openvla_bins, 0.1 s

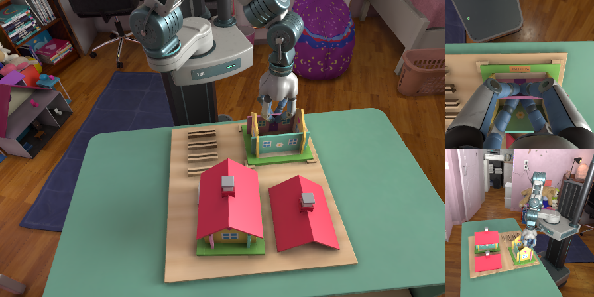R 155 -98 846, 4 65 76, 75 48 -45, 6, tips 0 -12 156, 13 0 156, 0 13 156, -14 0 156. Camera 683, -5 -64 -77

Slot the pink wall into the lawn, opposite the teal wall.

128 130 131 128 128 128 0 128 130 126 125 128 125 129 127 127 129 128 127
